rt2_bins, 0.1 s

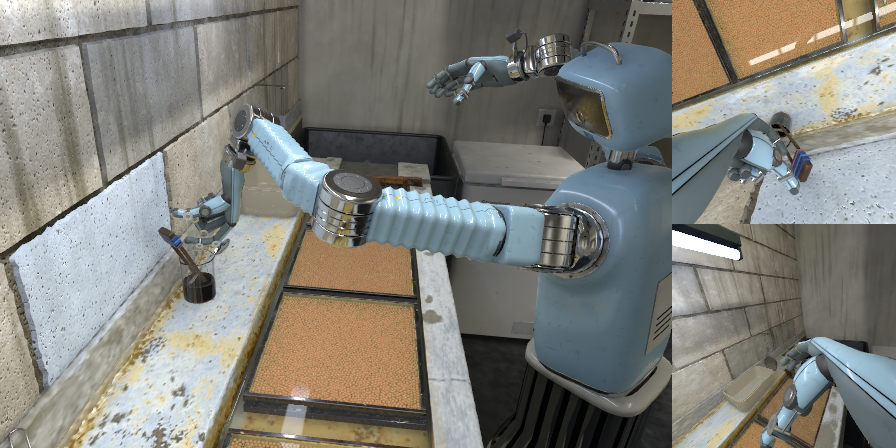R 505 -69 403, 33 67 -67, 92 -40 5, 108, tips 16 23 126, 25 155 127, 7 155 127, -11 156 122, -28 156 103. L 615 546 179, 43 88 -23, -5 28 96, 25, tips 17 -55 128, 16 -124 127, 6 -68 81, -9 -63 66, -21 -61 58. Camera -255 896 612, 69 -59 -42, -63 -77 4

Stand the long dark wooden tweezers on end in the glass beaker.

0 128 128 128 128 128 128 0 128 128 128 128 128 128 128 128 128 128 128 128 128 128 128 125 120 131 128 128 128 195 128 128 128 128 128 128 128 128 128 128 128 128 128 128 128
